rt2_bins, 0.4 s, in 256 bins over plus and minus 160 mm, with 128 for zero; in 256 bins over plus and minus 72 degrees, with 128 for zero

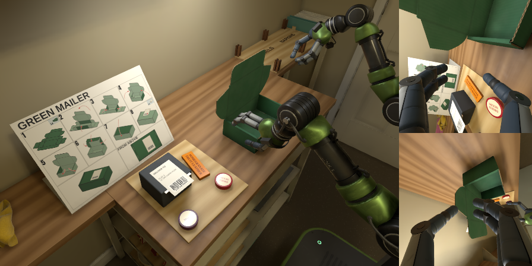R 558 -240 229, 34 57 -74, -86 52 0, 27, tips 0 -23 145, 12 22 146, -12 21 146. L 503 176 149, 84 -8 -53, -54 -12 -83, 65, tips 0 42 146, 12 -41 147, -12 -41 147. Base. Camera 191 731 720, 49 -54 -68, -74 -67 1

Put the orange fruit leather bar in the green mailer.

0 128 128 128 128 128 128 200 128 128 128 128 128 128 128 128 128 147 162 123 171 145 74 122 128 128 128 128 128 128 128 128 128 128 128 128
